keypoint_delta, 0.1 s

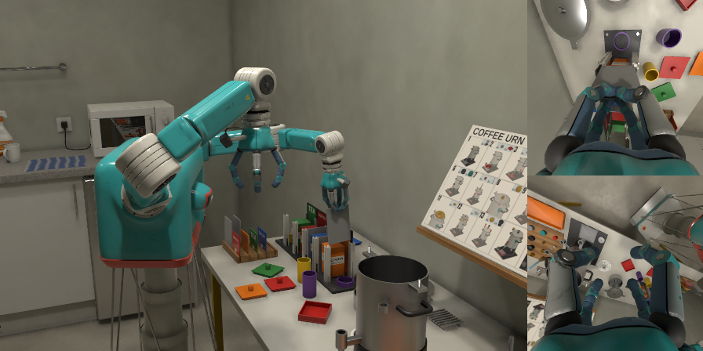R -20 306 1167, 0 100 0, 0 0 100, 60, tips 0 -37 123, 36 0 123, 0 36 123, -36 0 123. L 221 529 1675, 13 99 6, -44 11 -89, 1, tips 0 7 122, 7 0 122, 0 -8 123, -7 0 122. Base. Camera 784, -1 24 97, 100 2 0

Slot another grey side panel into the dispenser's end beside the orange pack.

R500500500499500505499500496t500500500i500500500m500500500r500500500 L499507501504498504500499496t501478482i465497468m501536467r534497466 B500500500
